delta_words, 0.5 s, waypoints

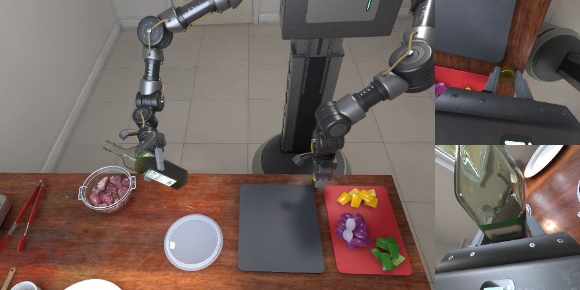R -265 816 602, 23 18 -96, -74 67 -5, 61. L 269 945 633, 0 100 0, 6 0 100, 31. Camera 963, -6 76 65, 100 8 0

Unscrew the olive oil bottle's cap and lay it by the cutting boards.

R left 32 up 1 tipaway 1 cw 2 tipright 2 close 10 L down 4 tipaway 0 close 6
